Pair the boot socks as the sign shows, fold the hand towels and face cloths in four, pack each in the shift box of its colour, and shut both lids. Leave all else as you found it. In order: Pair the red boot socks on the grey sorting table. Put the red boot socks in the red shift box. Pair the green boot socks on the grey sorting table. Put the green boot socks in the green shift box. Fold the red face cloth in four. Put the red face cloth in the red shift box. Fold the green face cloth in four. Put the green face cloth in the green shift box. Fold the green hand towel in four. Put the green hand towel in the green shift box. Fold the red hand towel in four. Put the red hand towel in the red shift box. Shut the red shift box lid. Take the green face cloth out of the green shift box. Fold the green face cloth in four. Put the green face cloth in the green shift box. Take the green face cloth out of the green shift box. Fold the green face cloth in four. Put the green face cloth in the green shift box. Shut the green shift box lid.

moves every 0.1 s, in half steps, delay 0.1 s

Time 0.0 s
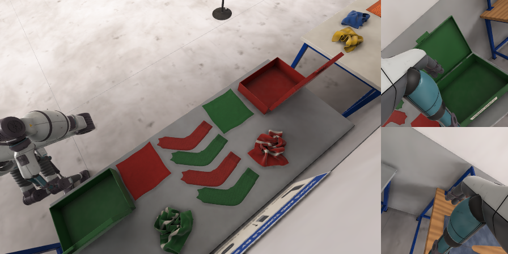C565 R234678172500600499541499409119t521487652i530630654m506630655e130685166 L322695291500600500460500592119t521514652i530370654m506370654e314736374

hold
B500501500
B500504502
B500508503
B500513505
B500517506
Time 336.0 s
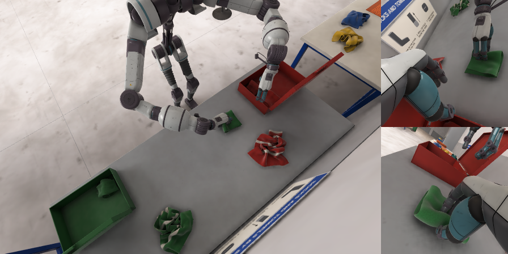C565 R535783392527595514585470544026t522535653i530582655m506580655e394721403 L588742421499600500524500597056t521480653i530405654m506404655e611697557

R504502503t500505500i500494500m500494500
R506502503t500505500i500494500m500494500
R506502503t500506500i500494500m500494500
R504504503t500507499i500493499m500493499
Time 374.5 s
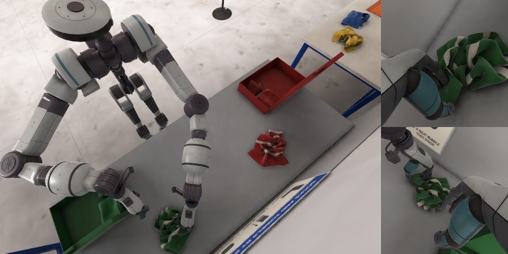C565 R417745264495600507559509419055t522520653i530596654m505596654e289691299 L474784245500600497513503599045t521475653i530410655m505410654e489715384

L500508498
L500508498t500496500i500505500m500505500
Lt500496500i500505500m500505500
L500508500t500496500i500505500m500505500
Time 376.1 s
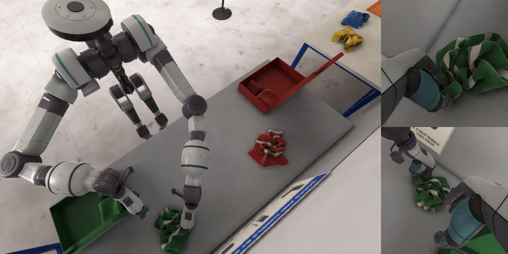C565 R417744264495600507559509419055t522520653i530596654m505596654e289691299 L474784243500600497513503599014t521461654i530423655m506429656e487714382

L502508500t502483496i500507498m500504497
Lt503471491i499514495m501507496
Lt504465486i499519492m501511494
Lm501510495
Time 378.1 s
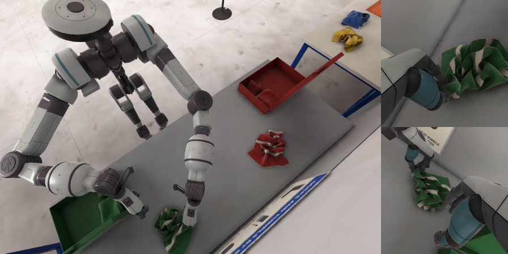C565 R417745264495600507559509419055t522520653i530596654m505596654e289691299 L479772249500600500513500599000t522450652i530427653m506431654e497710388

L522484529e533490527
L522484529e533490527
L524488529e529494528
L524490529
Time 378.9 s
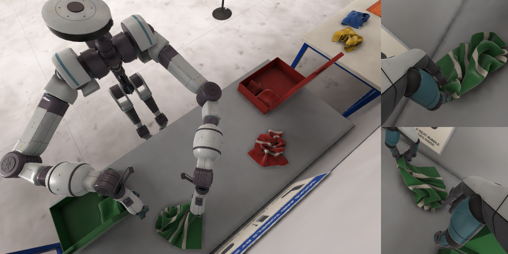C565 R417745264495600507559509419055t522520653i530596654m505596654e289691299 L489767262500600500513500599000t522450652i530427653m506431654e509709401

L524496531
L524496531
L524496531
L524496531
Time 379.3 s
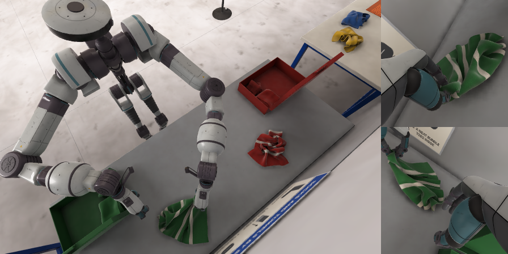C565 R417745264495600507559509419055t522520653i530596654m505596654e289691299 L494765269500600500513500599000t522450652i530427653m506431654e514709408

L524498531e522494529
L522498531e522492529
L524498531
L524498531
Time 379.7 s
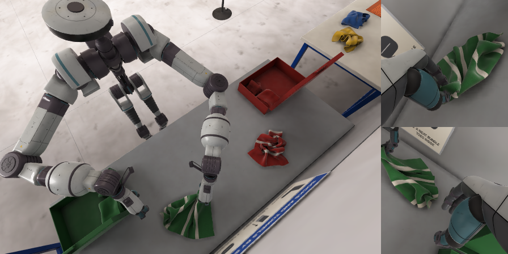C565 R417745264495600507559509419055t522520653i530596654m505596654e289691299 L499765276500600500513500599000t522450652i530427653m506431654e519708414

L524498533
L522498533
L524498531
L522498529
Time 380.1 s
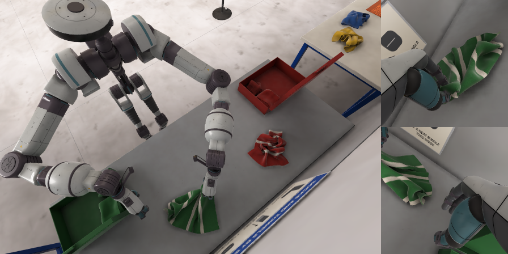C565 R417745264495600507559509419055t522520653i530596654m505596654e289691299 L504764283500600500513500599000t522450652i530427653m506431654e522709422

L521500527
L515500522
L512500516
L505500509
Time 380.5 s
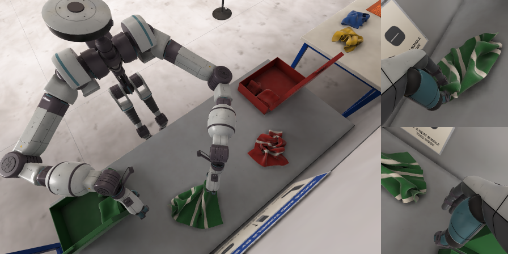C565 R417745264495600507559509419055t522520653i530596654m505596654e289691299 L508764288500600500513500599000t522450652i530427653m506431654e525709426

L501502504
hold
hold
hold
R512502504500494500500t500504500i500497500m500497500
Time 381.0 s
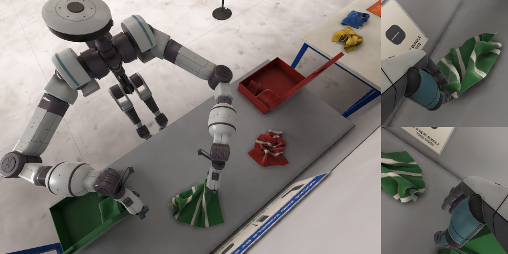C565 R417745264495600507559509419055t522520653i530596654m505596654e289691299 L508764289500600500513500599000t522450652i530427653m506431654e525709427

R523506507498486498500t500505500i500495500m500495500
R537512511496478497500t500505500
R543516512497472496500t500505500i500495500m500495500
R547516512497470496500t500503499i500498500m500499500
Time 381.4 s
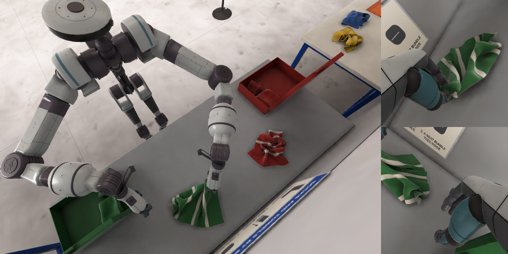C565 R423746265495600505568507427046t522524653i530591654m506592654e293693298 L508764289500600500513500599000t522450652i530427653m506431654e525709427

R547518514497470496500t500512498i500492499m500496499
R547520514497470496500t500501500i500499500m500498500
R547522512497472494500t500506499i500496499e527508493
R545522512497472494500t500496501i500503501
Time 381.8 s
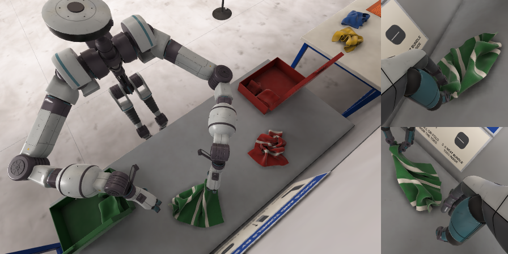C565 R433750268497600502583503444035t522531653i530586654m506588654e299696297 L508764289500600500513500599000t522450652i530427653m506431654e525709427

R543524512497470496500
R545528512499472496500
R545528510501474496500
R545530510500474498500
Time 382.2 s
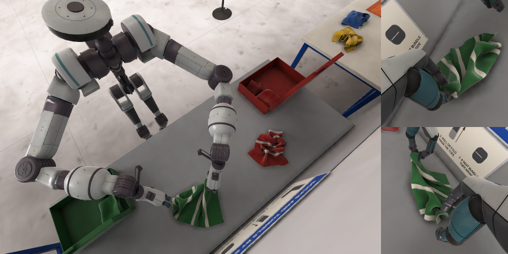C565 R444757271500600500594500465039t522529653i530588655m506588654e306699296 L508764289500600500513500599000t522450652i530427653m506431654e525709427

R543532510498474498500
R543534510500474498500
R541536509500476498500
R539536509500476498500
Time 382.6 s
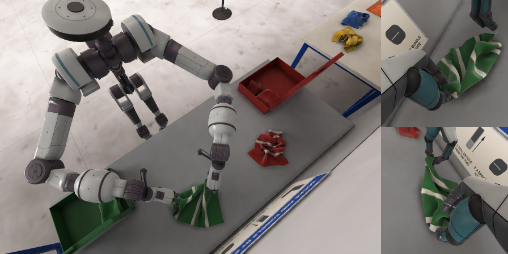C565 R452763273501600500598499482039t522528653i530588655m506588654e315703295 L508764289500600500513500599000t522450652i530427653m506431654e525709427

R539538509500476498500
R535534507500480498500e540512499
R529530506500482500500
R522522503498486500500
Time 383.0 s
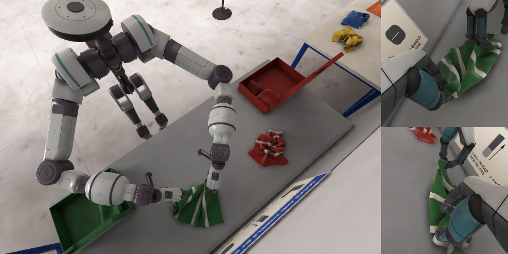C565 R461771275501600500600499500039t522528653i530588655m506588654e323706295 L508764289500600500513500599000t522450652i530427653m506431654e525708427

R514518504500492500500
R506508503500496498500
R502502500
hold
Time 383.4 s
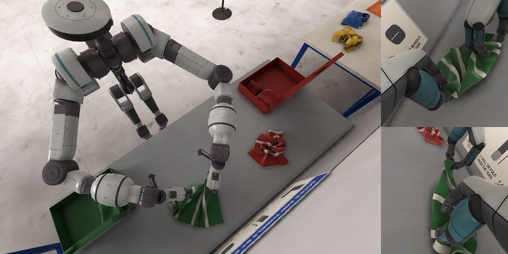C565 R463773275502600500600498504039t522528653i530588655m506588654e326708295 L508764289500600500513500599000t522450652i530427653m506431654e525708427

hold
R502504500
R502512500
R502520500500502500500
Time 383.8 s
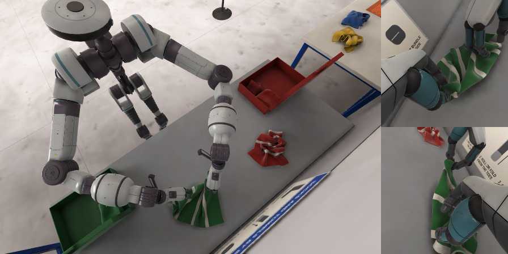C565 R463774275502600500600498504039t522528653i530588655m506588654e326709296 L508764289500600500513500599000t522450652i530427653m506431654e525708427

R504524501500504500500
R506526503
R506526503498502500500
R504524503
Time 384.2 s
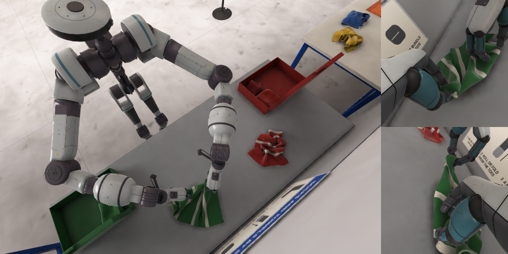C565 R464779276502600500600498502039t522528653i530588655m506588654e327711296 L508764289500600500513500599000t522450652i530427653m506431654e525708427

R504520503500502500500
R502516500
R502512498500502500500
hold
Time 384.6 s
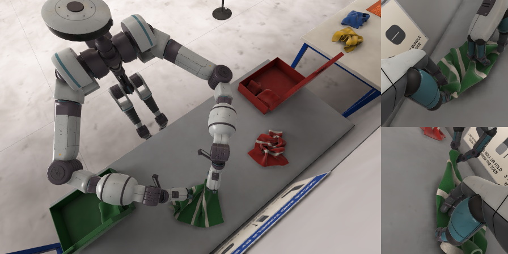C565 R465784276502600500600498501039t522528653i530588655m506588654e328713297 L508764289500600500513500599000t522450652i530427653m506431654e525708427

hold
Rm500501500
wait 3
R500504500i500500499
R500506500m501500501
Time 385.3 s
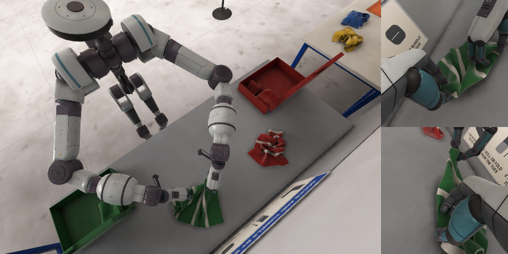C565 R465784276502600500600498501039t522528653i530588655m506588654e328713297 L508764289500600500513500599000t522450652i530427653m506431654e525708427

R500506500
R500506500
R500508502500500500500
hold
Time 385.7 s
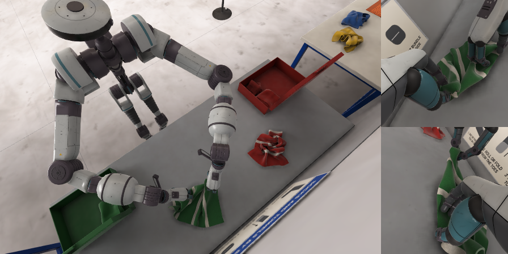C565 R465784276503600500600497501039t522528653i530588654m506588655e328714297 L508764289500600500513500599000t522450652i530427653m506431654e525708427

Ri500500501m500501500
Rt500499500
R500508500m499502500
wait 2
Ri499501500m500502501
Rt500501500i500499500m500500501
R502508500t500505500i500495500m500496501
R504508501
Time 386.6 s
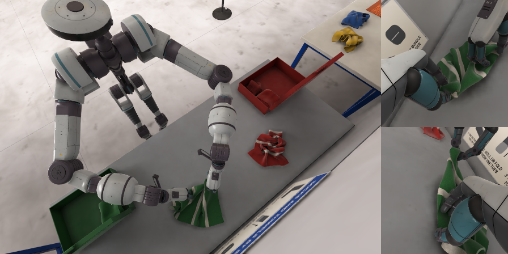C565 R465784276503600500600497501037t522529653i530587655m506587654e328714297 L508764289500600500513500599000t522450652i530427653m506431654e525708427

R504508501t500505500i500495500m500495500
R504508501t500505500i500494500m500495500
R504508501m500495500
R504508501t500504500i500494500m500495500
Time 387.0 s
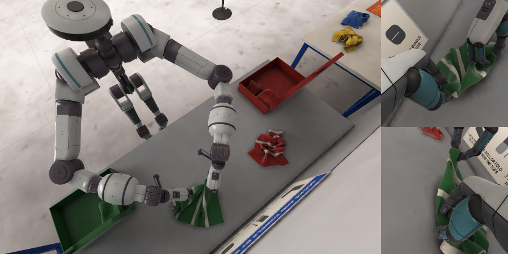C565 R467784276503600500600497501026t522535653i530581655m506581655e329714297 L508764289500600500513500599000t522450652i530427653m506431654e525708427

R504508501t500504500i500494500m500495500
R504508501t500505500i500494500m500495500
R504508501t500505500i500493500m500495500
R504508501t500505500i500493499m500495500
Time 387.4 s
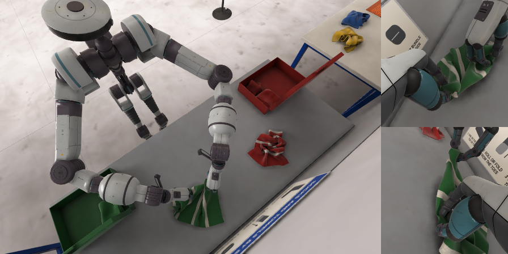C565 R468784276503600500600497501017t522539654i530576655m506576655e330714297 L508764289500600500513500599000t522450652i530427653m506431654e525708427

R504510501t500506500i500492499m500495500
R504508501t500506499i500497499m500495500
R504508501t500508499m500495500
R504510501t500503499m500495500
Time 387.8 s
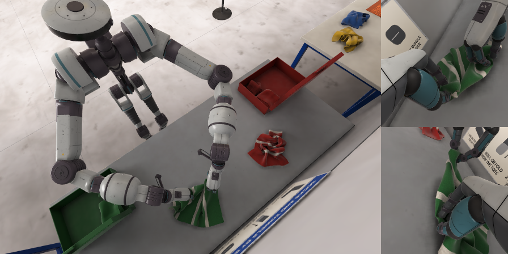C565 R469784276503600500600497501009t521542654i530571655m506571655e332714297 L508764289500600500513500599000t522450652i530427653m506431654e525708427

R502508500m500494500
hold
Rt502513496i500494498m500497498
Rt503525492i500487495m501494496
Rt505534487i499481492m501491495
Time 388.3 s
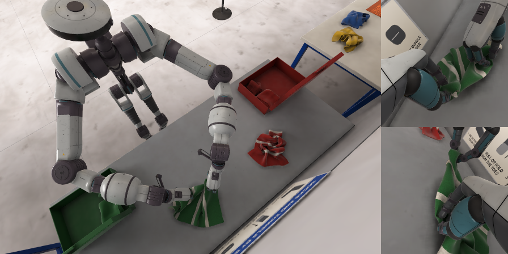C565 R469784276503600500600497501004t521544653i530570654m506567654e332714297 L508764289500600500513500599000t522450652i530427653m506431654e525708427

Rm501492496
hold
Rt505529488
Ri501482493m500491496
hold
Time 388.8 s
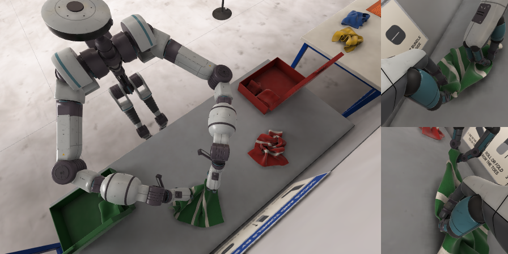C565 R469784276503600500600497501000t520547653i528569654m506567654e332714297 L508764289500600500513500599000t522450652i530427653m506431654e525708427

Rt505530487
Ri499482492m501491496
R500502502i498481492
R499496504
